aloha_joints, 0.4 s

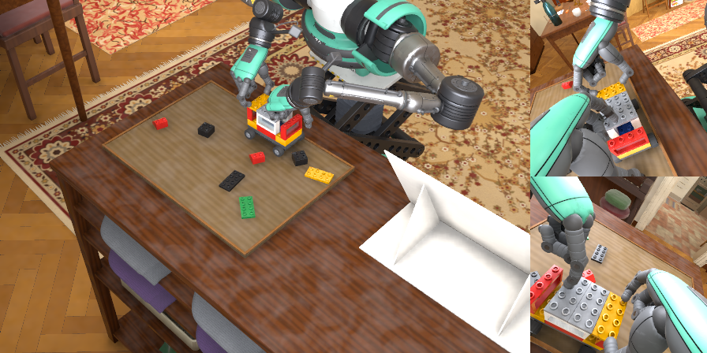R joints 128 21 -93 119 73 -73 95, 430 106 925, -6 19 -98, 97 23 -1, 35, tips 15 12 111, 15 78 111, 6 45 63, -10 43 56, -21 42 51. L joints 122 79 -91 113 133 -82 -33, 407 226 944, -29 -6 -95, -26 97 1, 48, tips 15 -4 124, 15 -90 125, 6 -43 75, -10 -40 66, -21 -39 60. Torso joints 126. Base. Camera 1163 1217 1969, -40 -59 -70, -82 57 -1
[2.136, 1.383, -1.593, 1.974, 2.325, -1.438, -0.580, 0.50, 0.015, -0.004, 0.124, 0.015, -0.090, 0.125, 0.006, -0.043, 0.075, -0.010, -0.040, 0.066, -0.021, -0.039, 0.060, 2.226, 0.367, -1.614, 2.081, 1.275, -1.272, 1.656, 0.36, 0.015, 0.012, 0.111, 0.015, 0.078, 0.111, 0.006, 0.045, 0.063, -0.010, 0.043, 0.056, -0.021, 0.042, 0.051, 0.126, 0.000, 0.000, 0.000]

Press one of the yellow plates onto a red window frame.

[2.135, 1.377, -1.597, 1.974, 2.314, -1.445, -0.573, 0.49, 0.016, -0.003, 0.125, 0.014, -0.089, 0.124, 0.006, -0.043, 0.075, -0.010, -0.040, 0.066, -0.021, -0.040, 0.060, 2.227, 0.366, -1.616, 2.087, 1.269, -1.276, 1.663, 0.20, 0.017, 0.038, 0.107, 0.018, 0.057, 0.105, 0.006, 0.045, 0.062, -0.010, 0.043, 0.056, -0.022, 0.042, 0.051, 0.125, 0.000, 0.000, 0.000]
